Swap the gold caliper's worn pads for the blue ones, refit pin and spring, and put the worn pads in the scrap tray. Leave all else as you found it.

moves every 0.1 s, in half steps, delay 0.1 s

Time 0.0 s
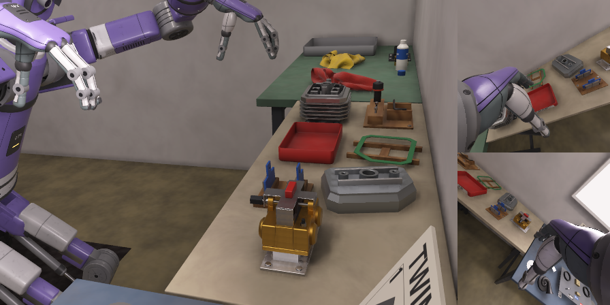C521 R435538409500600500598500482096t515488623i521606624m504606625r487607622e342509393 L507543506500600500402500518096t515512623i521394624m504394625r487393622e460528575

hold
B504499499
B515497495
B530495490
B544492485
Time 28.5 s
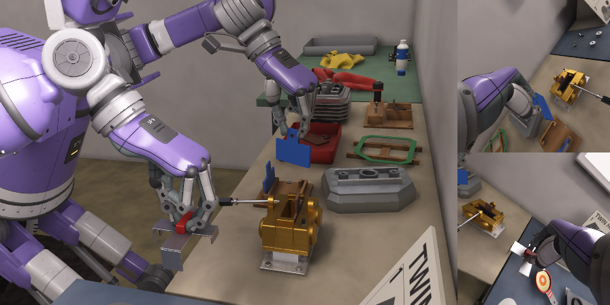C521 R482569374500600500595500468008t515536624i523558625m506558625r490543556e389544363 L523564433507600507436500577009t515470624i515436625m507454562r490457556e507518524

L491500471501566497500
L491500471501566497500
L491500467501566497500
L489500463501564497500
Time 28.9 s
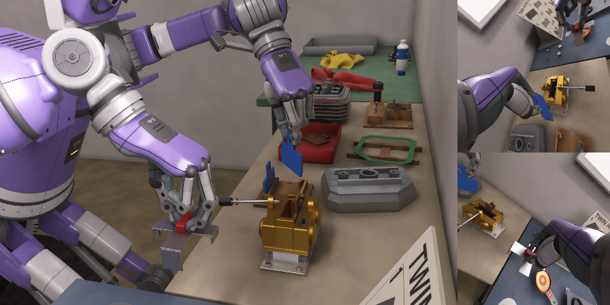C521 R482569374500600500595500468008t515536624i523558625m506558625r490543556e389544363 L521564427511599503473500596009t515470624i515436625m507454562r490457556e508523523

L486500456501562497500
L484500446501558497500
L484508448499546498500
L489520457499530498500e487516453
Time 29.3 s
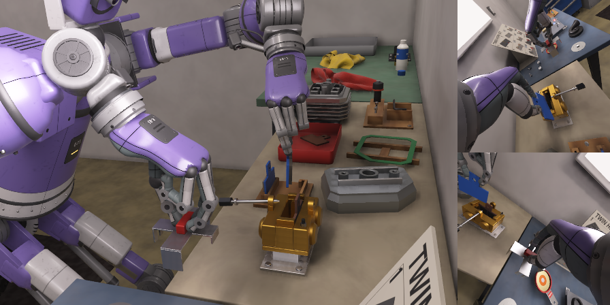C521 R482569374500600500595500468008t515536624i523558625m506558625r490543556e389544363 L518564416513599498522499598009t515470624i515436625m507454562r490457556e507531510

L494530472499516498500
L497532488
L499524498
hold
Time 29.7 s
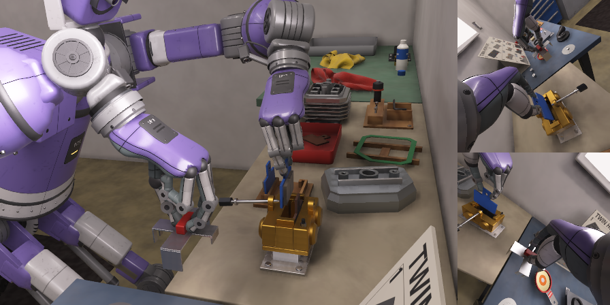C521 R482570374500600500595500468008t515536624i523558625m506558625r490543556e389544363 L517571411513599496532499595009t515470624i515436625m507454562r490457556e506534506

L500502500
L500500500
L500500500500502500500
hold
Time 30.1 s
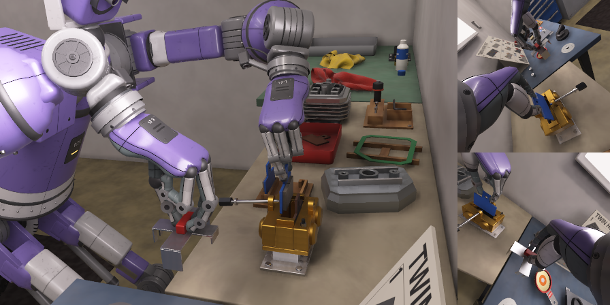C521 R482569374500600500595500468008t515536624i523558625m506558625r490543556e389544363 L517571411513599496532500595009t515470624i515436625m507454562r490457556e506534506

hold
hold
L500502500
L500506500498500501500
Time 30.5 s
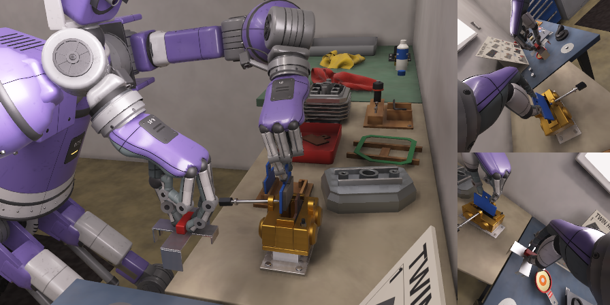C521 R482569374500600500595500468008t515536624i523558625m506558625r490543556e389544363 L517571411513599496533500594009t515470624i515436625m507454562r490457556e506535506

L499510503496500502500
L501510502
L500510500
L500512500
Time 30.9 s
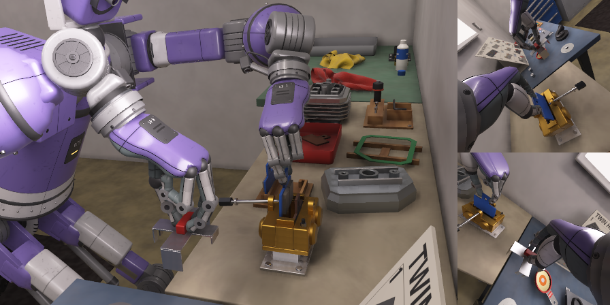C521 R482569374500600500595500468008t515536624i523558625m506558625r490543556e389544363 L517573411512599494533501594009t515470624i515436625m507454562r490457556e507536507

L498512501
L500510500
L500510500
L500510500
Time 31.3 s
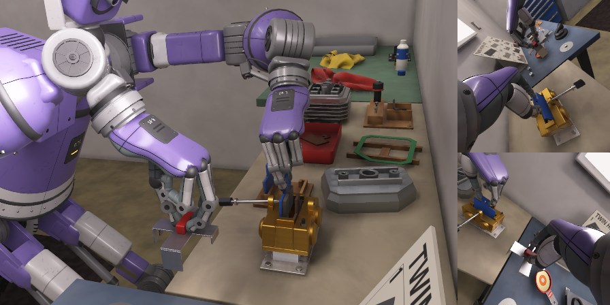C521 R482569374500600500595500468008t515536624i523558625m506558625r490543556e389544363 L517576411512599494533501594009t515470624i515436625m507454562r490457556e507538507

L498510501
L498510501
L498512501
L501512502
